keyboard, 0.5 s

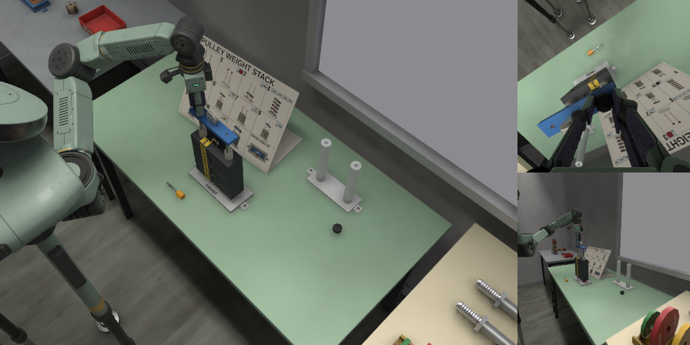R -180 1079 980, 0 100 0, -22 0 98, 28. Base. Camera 1418, -1 82 57, 100 1 0

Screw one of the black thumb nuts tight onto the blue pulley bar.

> d1 r1 q2 z15
